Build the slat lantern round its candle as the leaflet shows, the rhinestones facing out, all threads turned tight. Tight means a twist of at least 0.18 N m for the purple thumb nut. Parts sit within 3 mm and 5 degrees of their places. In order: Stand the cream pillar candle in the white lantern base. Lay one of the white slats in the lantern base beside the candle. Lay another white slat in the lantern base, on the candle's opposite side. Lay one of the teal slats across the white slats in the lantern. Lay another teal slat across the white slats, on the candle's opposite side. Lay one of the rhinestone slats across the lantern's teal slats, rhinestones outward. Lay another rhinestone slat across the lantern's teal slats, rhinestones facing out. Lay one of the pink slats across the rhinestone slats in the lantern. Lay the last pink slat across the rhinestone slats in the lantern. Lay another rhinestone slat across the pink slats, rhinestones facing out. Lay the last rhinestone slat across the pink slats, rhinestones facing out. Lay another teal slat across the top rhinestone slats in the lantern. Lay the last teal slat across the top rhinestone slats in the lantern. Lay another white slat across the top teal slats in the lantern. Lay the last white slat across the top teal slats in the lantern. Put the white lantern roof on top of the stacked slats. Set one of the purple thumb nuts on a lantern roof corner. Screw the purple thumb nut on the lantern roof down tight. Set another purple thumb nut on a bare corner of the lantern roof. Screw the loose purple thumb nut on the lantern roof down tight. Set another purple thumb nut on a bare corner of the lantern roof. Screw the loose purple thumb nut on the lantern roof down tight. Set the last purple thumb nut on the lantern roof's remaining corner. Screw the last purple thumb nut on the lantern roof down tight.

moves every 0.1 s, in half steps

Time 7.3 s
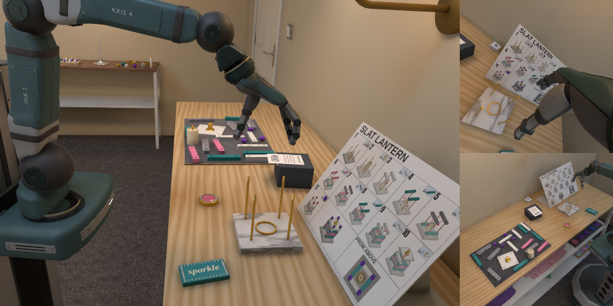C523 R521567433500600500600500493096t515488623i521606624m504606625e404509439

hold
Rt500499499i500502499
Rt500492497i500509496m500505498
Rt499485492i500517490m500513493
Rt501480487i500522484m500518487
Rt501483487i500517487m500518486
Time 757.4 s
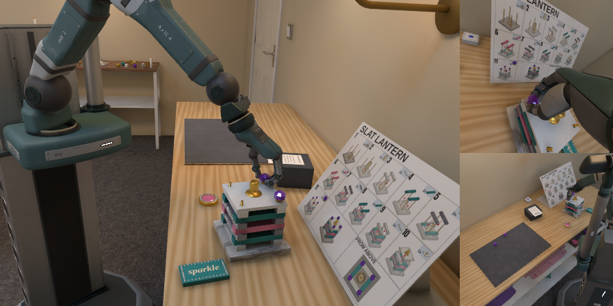C523 R525599450505598521582509443016t514534624i521567625m503564624e429494473

R497500495511520492500
R495500496511520492500t513532484i499479492m501492498
R495500496510518493500
R496500498507512495500
hold
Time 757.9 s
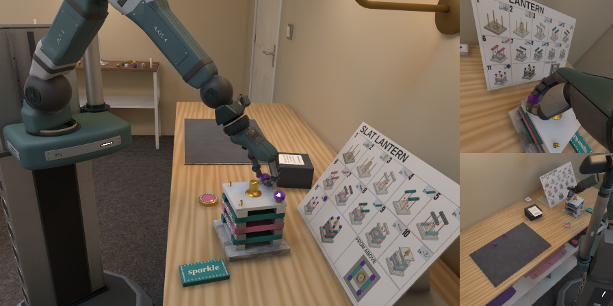C523 R525599449514595527574508433017t516534624i520567625m504564624e428493473

hold
Rt509524490i499483495m500494499
Rt503509498i500494499m500498500
Rt500499500i500501500m500501500
Rt500497500i500503500m500503500
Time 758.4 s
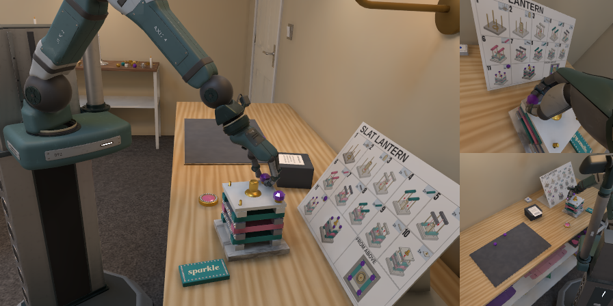C523 R525599449514595527574508433020t515532624i521569626m504565625e428493473

R499500498t500495500i499505500m500505500
Rt500488500i500508499m500509500
Rt500490500i500505499m500506500
Rt500494500i501500500m500502501
Ri500497500
hold
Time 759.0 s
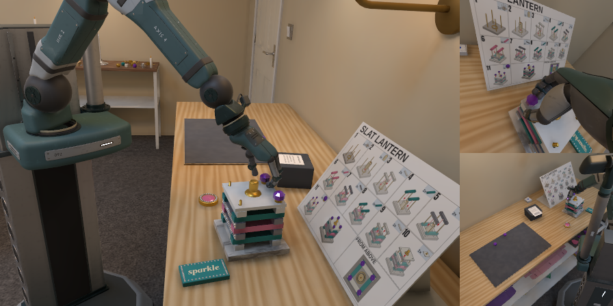C523 R525599449514595527574508433037t515521624i521573625m504572625e428493473

R500500500i500498500
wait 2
Rm501500500
R504500502492486506500t500502500i500499500m500499500
R509498506480462517500t500506499i500496499m500497499
R510496507471444521500t501510498i500494499m500496499
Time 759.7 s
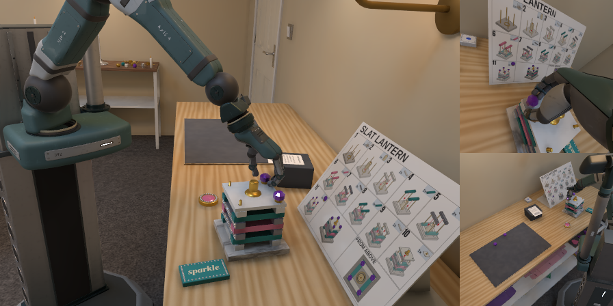C523 R525599449502598519584508447030t515525624i521570625m504570625e429494473

R507498507467438519500t500499500i500501500m500501500
R503498508465438513500t500496501i500503501m500502501
R501500509465438510500
R499500508463438507500
R497502507461438501500
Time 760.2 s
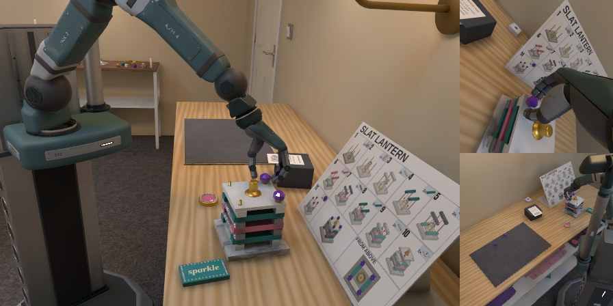C523 R526599450492598482600508499034t515523624i521572625m504571626e431495475

R496502508458438496500
R494502509454438491500
R495502506461452491500
hold
R500500500496494501500
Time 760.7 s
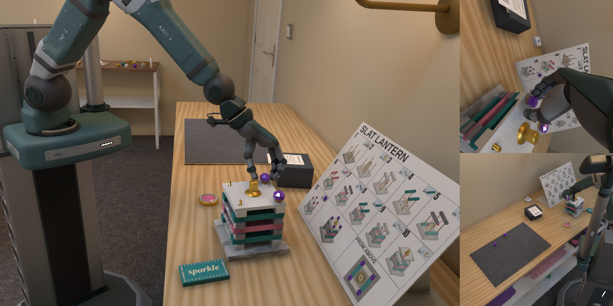C523 R525599450509588454593508535034t515523624i521572625m504572626e428492477

R500500500
R498500501500500500500
hold
R500500500
Rt500505500i500495500m500494500
hold
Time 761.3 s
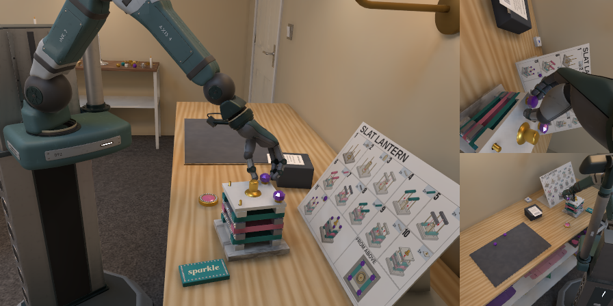C523 R525599450509588454593509535032t515523624i521571625m504570626e428492477

Rt500505500i500495500m500494500
Rt500504500i500499500m500494500
Rt500503500m500499499
Rt500503500m500500499
Rt500504500
hold
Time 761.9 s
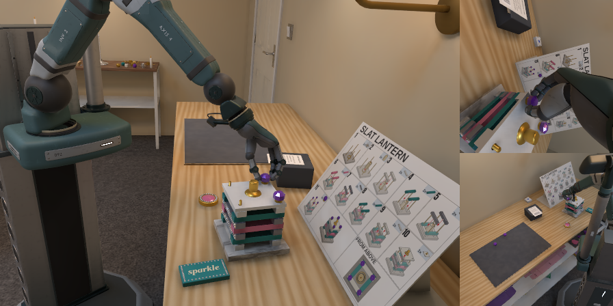C523 R525599450509588454593509535022t516531624i521569626m504566626e428492477

Rt500505499i500494499m500497499
Rt501516494i500486496m500492497
Rt503528488i499478492m501488495
hold
Rt502522491i499483494m501492497
Rt502525490i499481494
Rt503528488i499479493m500490496
Rt503529487i499478492
hold
R500500500503504500500t502523491i500483494m500492497
R500502500510512503500t502521492i500483495
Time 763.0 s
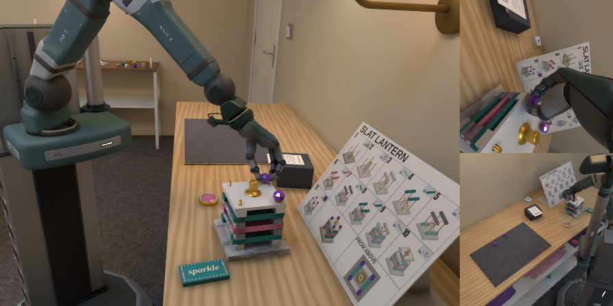C523 R525599450508589455594508533018t515532624i521567625m503564625e429493477

R500502497513516505500t503525490i500481494m501492497
R500502497513518505500t503522492i499484495m501493498
R500500497513518505500t504525490i499482494m501492497
R500502497513518505500t504528488i499480493m501491497
R500502497512518504500t505530487i499479492m501490496
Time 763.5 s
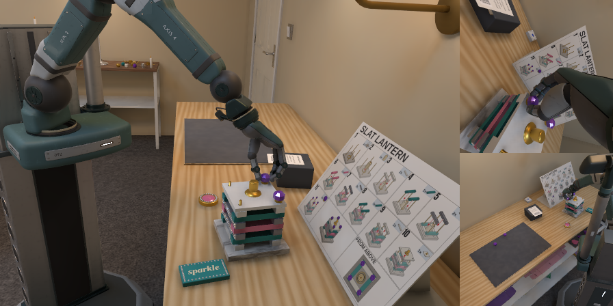C523 R525599450498594467598509519017t513532624i522566625m504564625e430494476

R500500497512518504500t506530487
R500500497511518502500i498480493
R500500497511518502500t508530487
R499500496511518502500
R499500496511518502500
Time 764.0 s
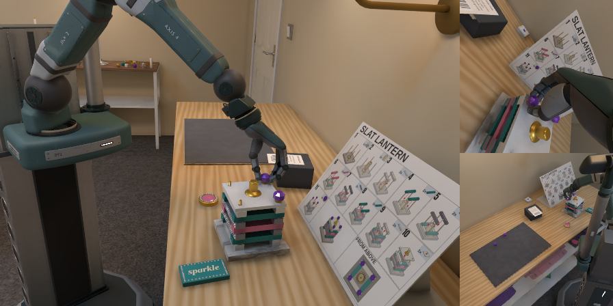C523 R526599450492597479600509504017t511532624i522565625m505564624e431494475

R499500496510518500500t510530486
R499500496510518500500
R499500496510518500500
R499500496510518500500t513531486
R498500497510514500500
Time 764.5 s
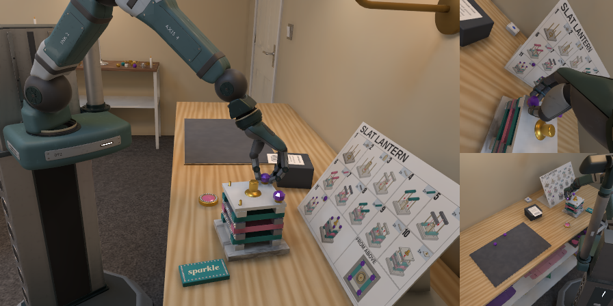C523 R526599450491599490599508489016t509532623i522564625m505564624e431495475

hold
Rt515531486
R498500497500502500500
Rt517531486
hold
R498500497503504500500
R498500497506508501500t518532485m499490496
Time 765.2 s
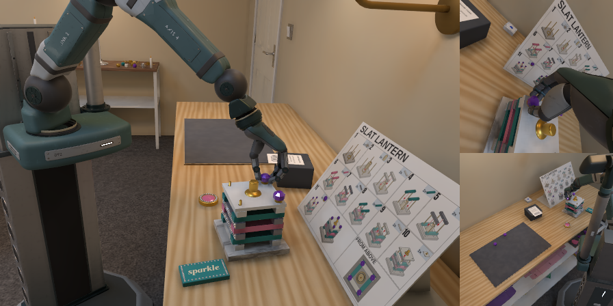C523 R526599450491599491599508487017t510532623i522564625m505564624e431495475

R499500496507512500500
R499500496509514499500
R498500497509516499500
R499500496509514499500t518532485m501491497
R499500496506512498500
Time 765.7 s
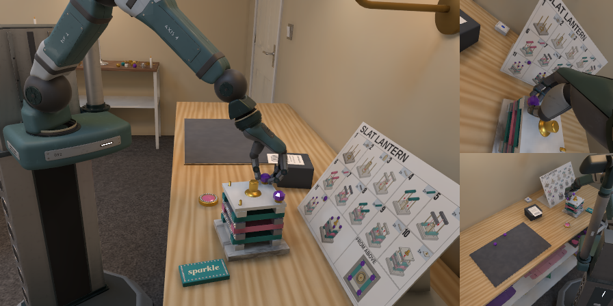C523 R526599450491600499597508476016t511532623i522564625m503564624e431495474

Rt519532484
hold
R499500498
hold
R499500498503504500500t519532484i497480492
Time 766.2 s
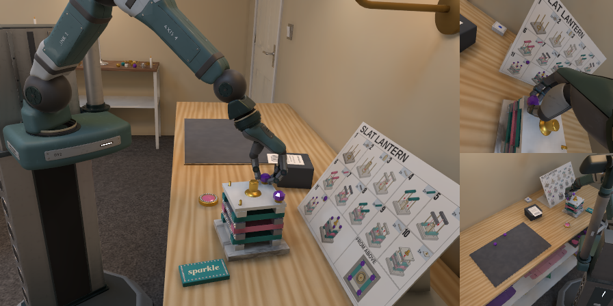C523 R525599450492600501596508474017t512533623i523564625m504564624e431495474

R500500497504508499500
R500500497507512500500
R498500497509514499500
R497500495508516497500
R497500495508516497500
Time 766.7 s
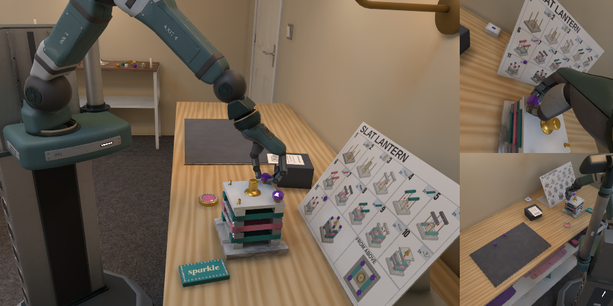C523 R526599450494600507593508465017t514533623i520566625m504564624e431495474

R497500495506512498500
hold
hold
hold
hold
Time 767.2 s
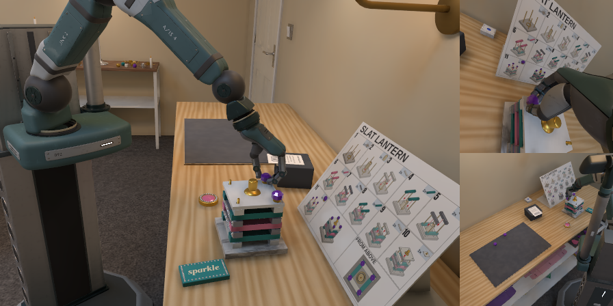C523 R526599450495599509592508462017t515533623i520566625m504564624e431495474

hold
hold
Rt515531485
hold
hold
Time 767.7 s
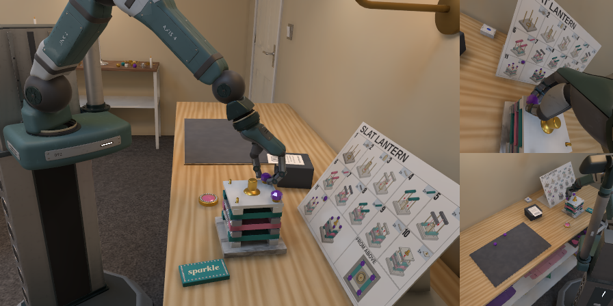C523 R526599450495599510592508462017t516533623i520566625m504563624e431495474

hold
hold
Rt513531485m500493498
hold
hold
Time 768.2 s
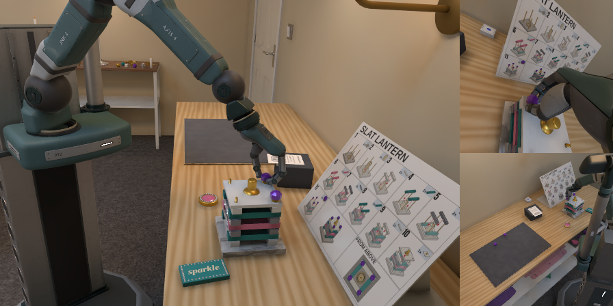C523 R526599450495599510592508462017t517533623i520567625m503563624e431495474

hold
hold
hold
hold
hold
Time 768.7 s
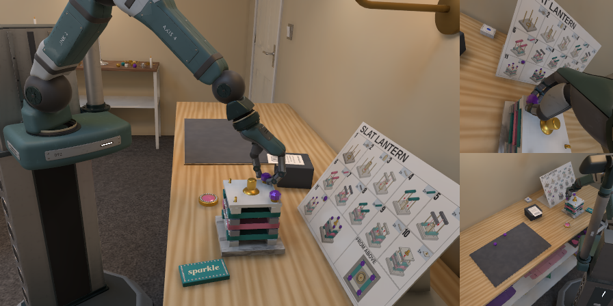C523 R526599450495599510592508461016t518533623i520567625m503562624e431495474

Rt511530485m501494498
hold
hold
Rt507519493i500486496m501496499
Rt501503500i500497500m500499500
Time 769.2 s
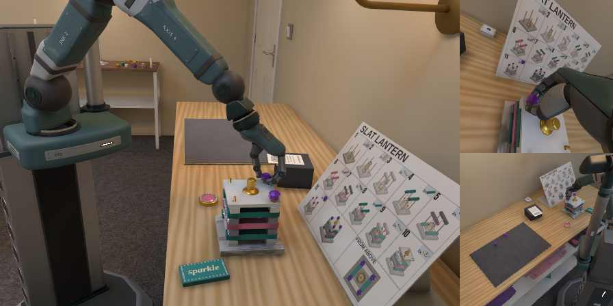C523 R526599450495599509592508462017t518533623i521567625m503563624e431495474

Rt500498500i500502500m500502500
Rt500496500i499504500m499504500
Rt500490500i499507500m500508500
Rt499490500i500507499m500508500
Rt498493500i500503499m501505500
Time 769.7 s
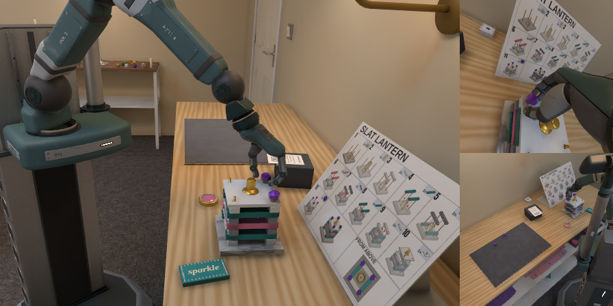C523 R525599450495599510592508461033t517524624i520574626m503570625e431495474

Ri501498500
Rm501501501
hold
hold
R507478510500498500500t499498501i500502500m500502500
